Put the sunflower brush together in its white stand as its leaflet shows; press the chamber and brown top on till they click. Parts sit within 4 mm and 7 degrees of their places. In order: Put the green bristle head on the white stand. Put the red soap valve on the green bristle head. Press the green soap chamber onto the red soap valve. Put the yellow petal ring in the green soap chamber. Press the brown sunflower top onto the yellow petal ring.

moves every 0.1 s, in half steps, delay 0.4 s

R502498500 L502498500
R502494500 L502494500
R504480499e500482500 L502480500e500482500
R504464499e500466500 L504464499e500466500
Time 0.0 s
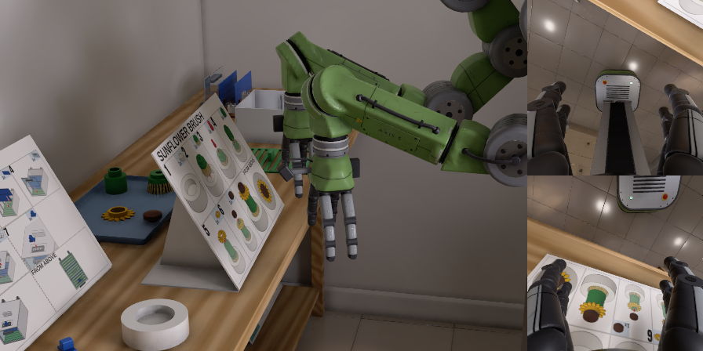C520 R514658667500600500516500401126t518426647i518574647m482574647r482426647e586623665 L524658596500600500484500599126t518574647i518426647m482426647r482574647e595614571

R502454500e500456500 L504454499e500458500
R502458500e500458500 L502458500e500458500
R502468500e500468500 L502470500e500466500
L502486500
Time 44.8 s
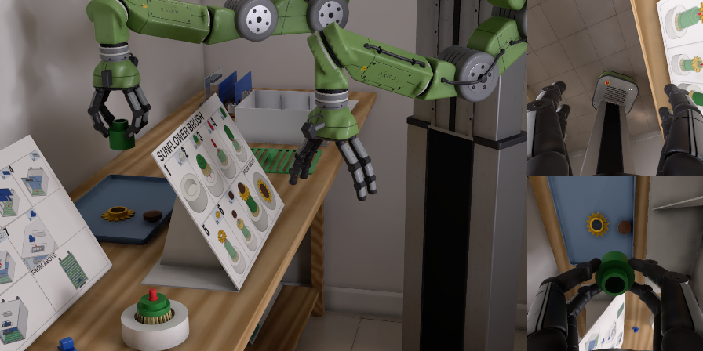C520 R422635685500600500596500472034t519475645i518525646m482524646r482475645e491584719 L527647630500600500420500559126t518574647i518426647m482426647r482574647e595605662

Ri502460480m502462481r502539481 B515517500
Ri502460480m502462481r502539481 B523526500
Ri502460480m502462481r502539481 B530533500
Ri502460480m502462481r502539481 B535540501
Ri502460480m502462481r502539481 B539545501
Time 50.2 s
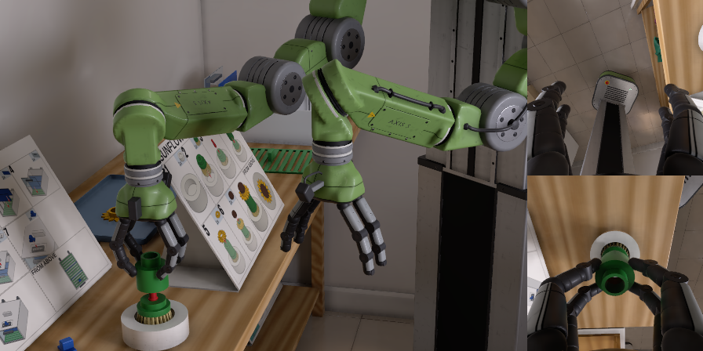C520 R449661575500600500596500473034t519475645i518525646m482524645r482475645e501601632 L522647556500600500419500559126t518574647i518426647m482426647r482574647e589605589

R501518502499500502500i504460479m504462481r504539480
R503510503i504460479m504462481r504539480
Ri504460479m504462480r504539480
R502498501i504460479m504462480r504539480
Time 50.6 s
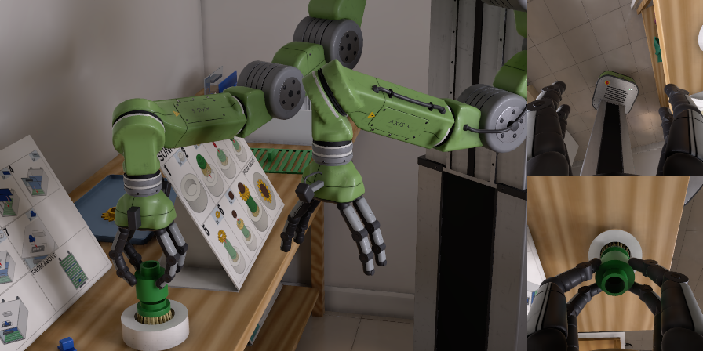C520 R449665574501600500596500473034t519475645i518525646m482524645r482475645e501602631 L522647556500600500419500559126t518574647i518426647m482426647r482574647e589605589

Ri504460479m504462481r504539481
Ri504460479m504462481r504539481
R501506502i504460479m504462481r504539481
R501514502i504460478m504462480r504539480
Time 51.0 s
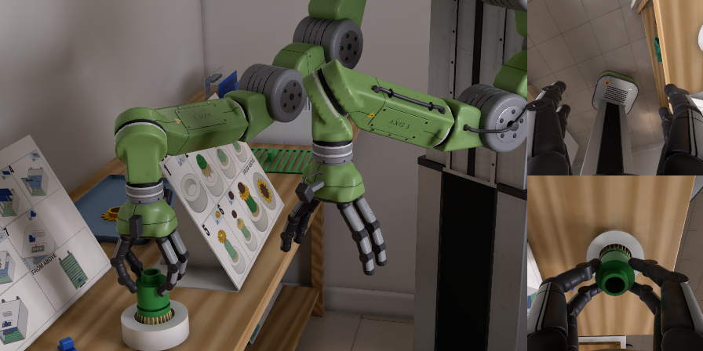C520 R449668574500600500596500473034t519475645i518525646m482524645r482475645e501603631 L522647556500600500419500559126t518574647i518426647m482426647r482574647e589605589

R501520502i504460478m504462480r504539480
R501528502i504460479m504462480r504539480
R501530502i504461480m504462481r504539481
R501530502t500527488i500461481
hold
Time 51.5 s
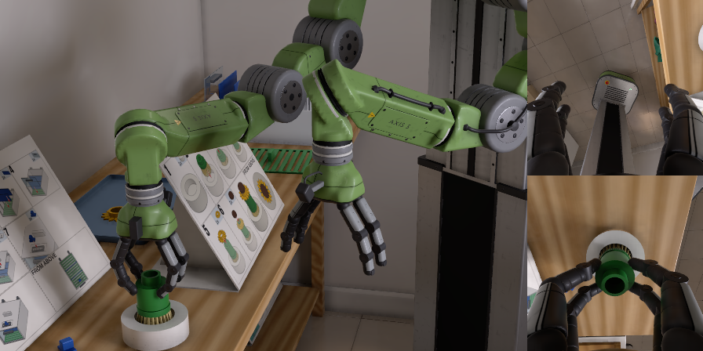C520 R449669574500600500596500473034t519475645i518525645m482524645r482475645e501604631 L522647556500600500419500559126t518574647i518426647m482426647r482574647e589605589

hold
R501512504
R503498505t499520493i500469488m500470488r500531488
R501496502t499507498i500489497m500489497r500511497
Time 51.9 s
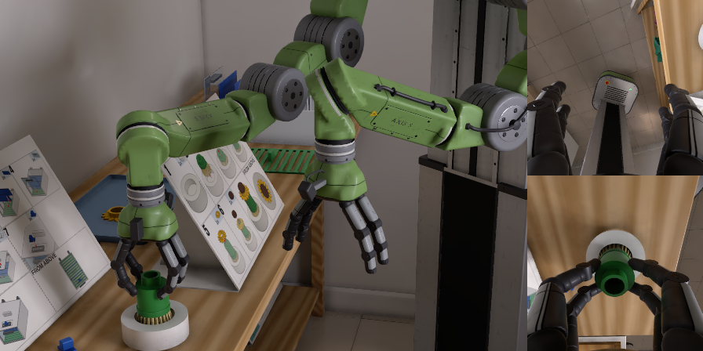C520 R449669574499600499596501473034t519475645i518525645m482524645r482475645e501603631 L523647556499600500419500559126t518574647i518426647m482426647r482574647e589605588

Rt500499500i500499500m500499500r500501500
Rt500499500i500501500m500501500r500499500
Rt500499500m500501500r500499500
Rt500499500i500501500m500501500r500499500
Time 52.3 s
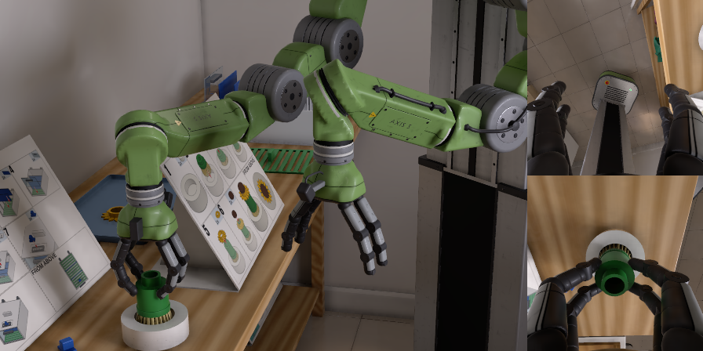C520 R449669574500600500596500473034t520476645i518525645m482524645r482475645e501604631 L522647556500600500419500559126t518574647i518426647m482426647r482574647e589606588

Rt500497500i500502500m500503500r500497500
Rt500497499i500503499m500503499
hold
Rt499500500i500501500m500502500r500498500
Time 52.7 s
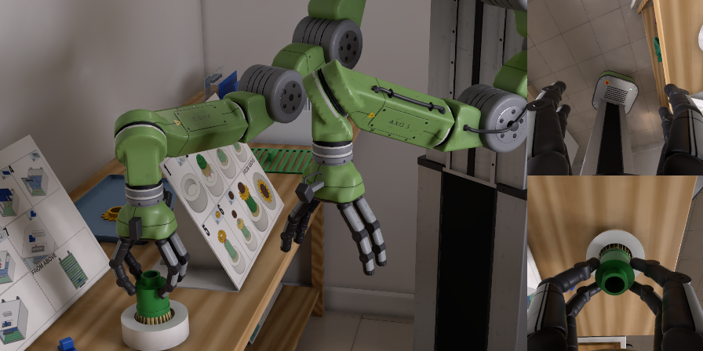C520 R449669574500600500596500473039t520473645i518528646m482526646r482473646e501604631 L522647556500600500419500559126t518574647i518426647m482426647r482574647e589605589

R503496503t499499501i500501501m500503501r500498500
R503480503i500502501m500503501r500498500
R501460502t499498501i500502501
R497442503
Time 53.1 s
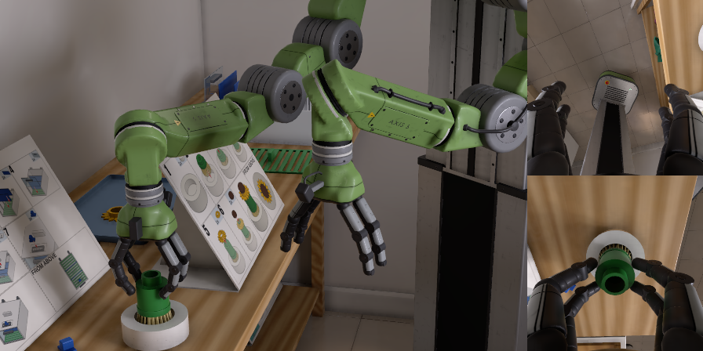C520 R449669574500600500596500473045t520470645i518530645m482529645r482470646e501604631 L522647556500600500419500559126t518574647i518426647m482426647r482574647e589605589

R490434505
R469430514t500503500i500494500m500494500r500506500
R447430524t500501501i500499501m500500501r500500501
R435434531t500504500i500494499m500494499r500506499
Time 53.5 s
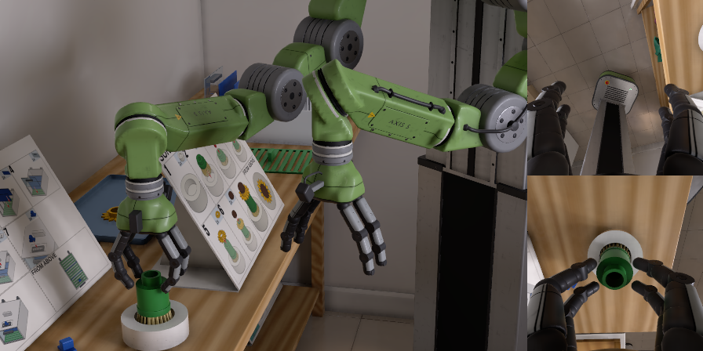C520 R449664574500600500596500473048t519468646i518532646m482532646r482468646e501603631 L522647556500600500419500559126t518574647i518426647m482426647r482574647e589605589

R428440531t500499500i500502500m500502500r500498500
R426446533t500499500
R428454533
R440464528
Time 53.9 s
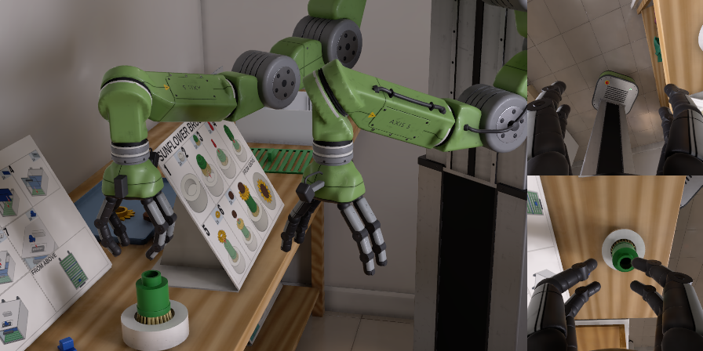C520 R442650577499600500596500473045t519469646i518530646m482529646r482471646e497596631 L522647556500600500419500559126t518574647i518426647m482426647r482574647e589605589

R458474521
R480486513
hold
hold
